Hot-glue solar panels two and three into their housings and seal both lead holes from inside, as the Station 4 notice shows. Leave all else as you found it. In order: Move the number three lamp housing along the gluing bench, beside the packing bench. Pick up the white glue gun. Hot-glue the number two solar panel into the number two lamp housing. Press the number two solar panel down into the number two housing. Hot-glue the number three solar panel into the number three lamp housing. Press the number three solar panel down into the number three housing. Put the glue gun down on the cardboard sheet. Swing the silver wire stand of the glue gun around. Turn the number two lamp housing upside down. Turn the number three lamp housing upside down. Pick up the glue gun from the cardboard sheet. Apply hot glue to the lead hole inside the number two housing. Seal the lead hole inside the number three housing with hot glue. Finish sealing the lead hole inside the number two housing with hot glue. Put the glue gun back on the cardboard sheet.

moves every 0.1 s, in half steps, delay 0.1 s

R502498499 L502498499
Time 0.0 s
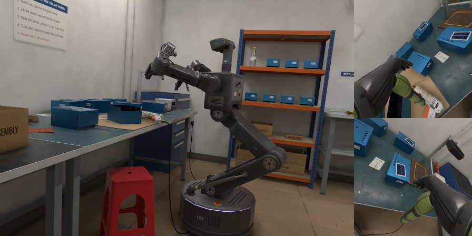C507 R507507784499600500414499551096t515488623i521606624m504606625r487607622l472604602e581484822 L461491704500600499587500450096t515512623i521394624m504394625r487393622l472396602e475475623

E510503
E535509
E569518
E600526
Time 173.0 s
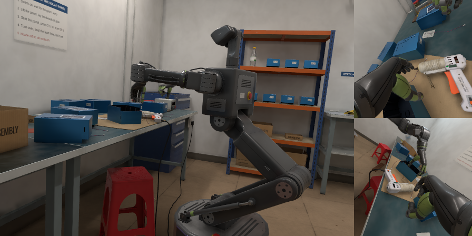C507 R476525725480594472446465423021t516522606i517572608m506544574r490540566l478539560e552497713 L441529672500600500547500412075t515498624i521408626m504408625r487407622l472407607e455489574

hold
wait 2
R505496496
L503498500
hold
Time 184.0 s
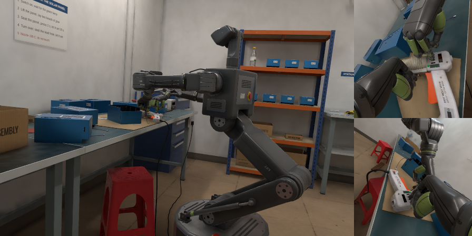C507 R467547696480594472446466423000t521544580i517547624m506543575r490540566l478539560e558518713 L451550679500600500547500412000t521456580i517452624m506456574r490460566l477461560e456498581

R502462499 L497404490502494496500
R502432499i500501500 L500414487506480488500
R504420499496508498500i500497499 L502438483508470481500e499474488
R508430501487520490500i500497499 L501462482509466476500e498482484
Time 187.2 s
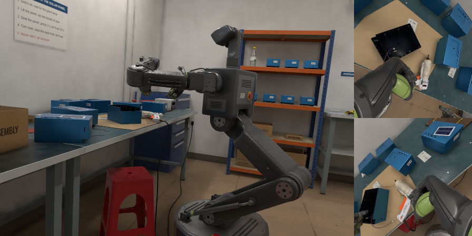C507 R483518699440554441461545580000t521544580i517548624m506543575r490540566l478539560e592501728 L455513659525552582568431524000t521456580i517452624m506456574r490460566l477461560e454493554

R513490498477536483500
R513490498475536484500
R512492499478534484500 L500498497
R512492499483526488500
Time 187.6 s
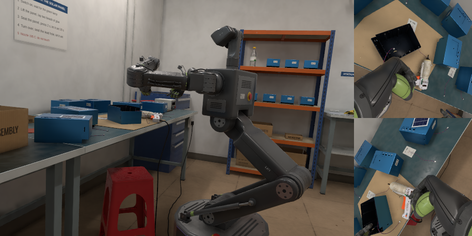C507 R485517699431551449489562578000t521544580i517548624m506543575r490540566l478539560e590497728 L455513659525552582568431523000t521456580i517452624m506456574r490460566l477461560e454494555

R508492497488518491500
hold
hold
hold
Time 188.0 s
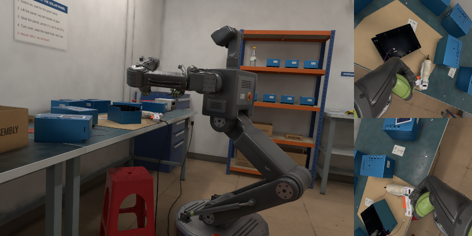C507 R486516699427552454504569572000t521544580i517548624m506543575r490540566l478539560e587496728 L455513659525552582568431523000t521456580i517452624m506456574r490460566l477461560e454494554

B500502501
B499510503
R502498499 B498523507
B498537511
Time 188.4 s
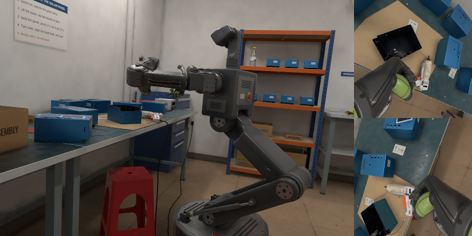C507 R485516697428551453503570572000t521544580i517548624m506543575r490540566l478539560e586496727 L454513657524553582568431524000t521456580i517452624m506456574r490460566l477461560e454494553

B497548515
B496556517
B495561518
L506496501 B495563519
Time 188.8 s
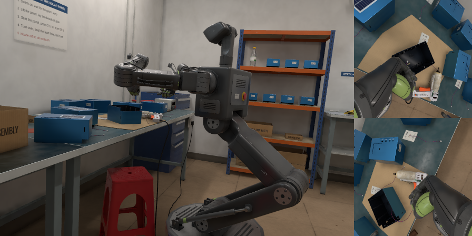C507 R468516674430552450500569572000t521544580i517548624m506543575r490540566l478539560e570496711 L439513632521552583567431527000t521456580i517452624m506456574r490460566l477461560e445494531

R503498501 B495561519
B495557518
B496549515
B497539512
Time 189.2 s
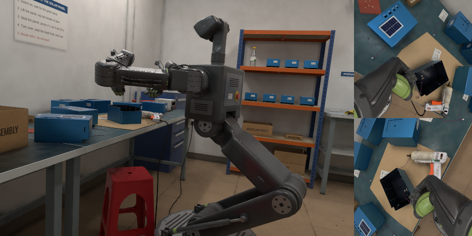C507 R450516646433552447496569572000t521544580i517548624m506543575r490540566l478539560e551496688 L424513603516552584565431530000t521456580i517452624m506456574r490460566l477461560e435494502

B498526508
B499513504
B502507502
B508514505
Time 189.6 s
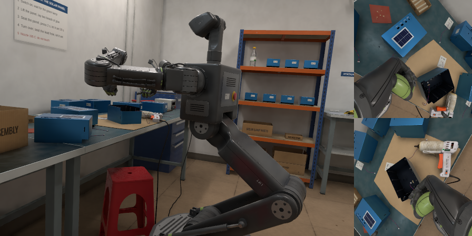C507 R444516635434552446495569572000t521544580i517548624m506543575r490540566l478539560e542496677 L419513592514552584565431532000t521456580i517452624m506456574r490460566l477461560e431494489

B514527509
B520540514
B523549517
B526555519
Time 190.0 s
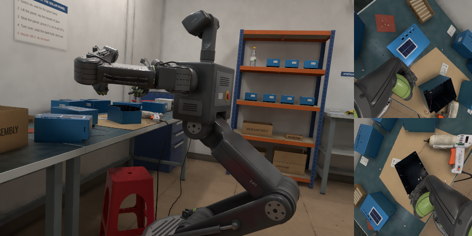C507 R430516625436551443492569572000t521544580i517548624m506543575r490540566l478539560e529496671 L406513581511552584564431534000t521456580i517452624m506456574r490460566l477461560e423494479

B526555519
B525552518
B522546516
B518537512
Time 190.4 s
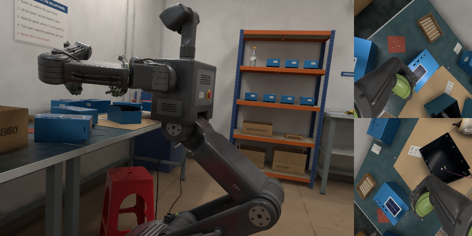C507 R405516603439552440489569571000t521544580i517548624m506543575r490540566l478539560e501496655 L383513558507552585561431537000t521456580i517452624m506456574r490460566l477461560e406494458

B512525508
B505511504
hold
hold
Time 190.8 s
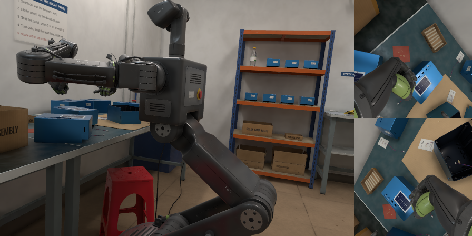C507 R395516594440552439487569571000t521544580i517548624m506543575r490540566l478539560e488496646 L375513548505552585561430538000t521456580i517452624m506456574r490460566l477461560e398493447

hold
hold
hold
hold
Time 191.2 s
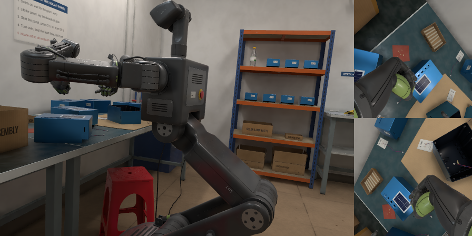C507 R396516595440552439487569571000t521544580i517548624m506543575r490540566l478539560e488496646 L375513549505552585561431539000t521456580i517452624m506456574r490460566l477461560e399494447

hold
hold
R502516499 L503516501
R501536497 L502538504
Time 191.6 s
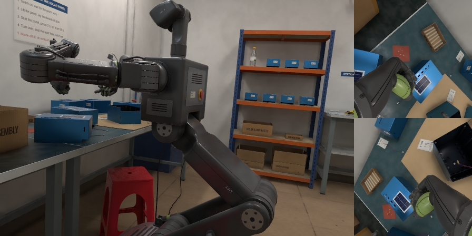C507 R396516595440552439487569571000t521544580i517548624m506543575r490540566l478539560e488496646 L375513549505552585561431539000t521456580i517452624m506456574r490460566l477461560e399494447

R498562496 L502566505
R498582495500502500500 L503584507
R498598495 L506598508500502500500
R498598495500502500500e505540496 L507600510e504546498
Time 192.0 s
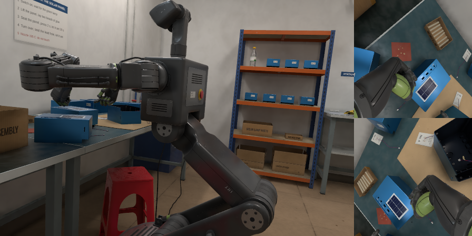C507 R395531594440552439488569571000t521544580i517548624m506543575r490540566l478539560e489502646 L375529551505552585561431539000t521456580i517452624m506456574r490460566l477461560e399500447

R498586490 L507588512e503538503
R497568488 L507570512e501530508
R496550486 L507552512e500524511
R497534488 L507536512
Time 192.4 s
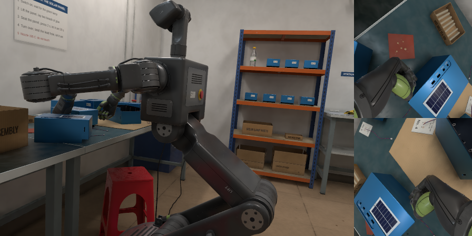C507 R394549592440552439488569571000t521544580i517548624m506543575r490540566l478539560e489510645 L376547553506552585561431538000t521456580i517452624m506456574r490460566l477461560e400508447

R499516492 L505516507
L503504501
Li499495502
Li500501500
L503498501i499497501
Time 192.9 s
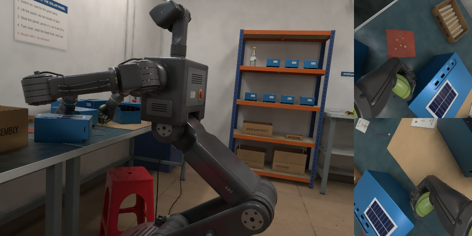C507 R394552591440552439488569571000t521544580i517548624m506543575r490540566l478539560e488513644 L377551554506552585561431538000t521456580i517449625m506456574r490460566l477461560e400511449

R498496496 L504498505i500502500
R497496493 L505498507i500502499
R498498490i500502501 L506498508
R497498488i500502501 L507498510i500503499
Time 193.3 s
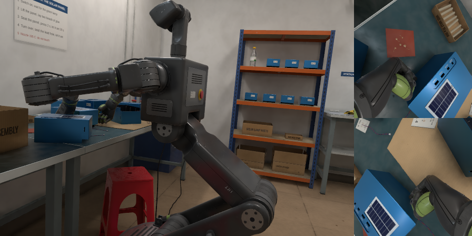C507 R393552591440552440488569571000t521544580i517548624m506543575r490540566l478539560e487513644 L377551555505553585561431539000t521456580i517451625m506456574r490460566l477461560e399511450

R499498487
R499496487i500498499 L509492511i500502499
R498478490i500497499 L507474512
R498456490 L507452512
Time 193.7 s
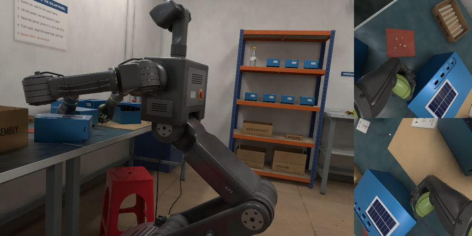C507 R393551590439553440489569572000t521544580i517551625m506543575r490540566l478539560e487513644 L377550555505553585561431539000t521456580i517450625m506456574r490460566l477461560e399511450

R498432490i501493498 L507432512i500501500
R500420491 L509422511
R500416491i502489497 L509416511i500501500
R499416492i501491497 L507416512i501505498
